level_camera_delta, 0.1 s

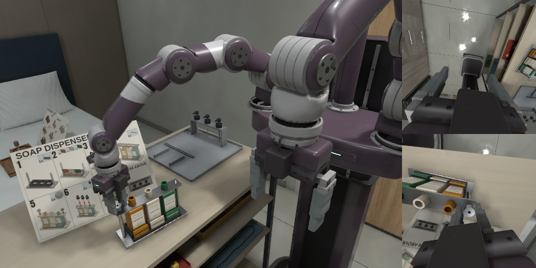R -270 550 633, 0 100 0, -48 0 -88, 31. L 123 309 347, 0 100 0, -69 0 73, 94. Base. Camera 692, -2 45 89, 100 4 0

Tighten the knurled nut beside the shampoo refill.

R500500499500460500500 L500500500500500500500 B500500500
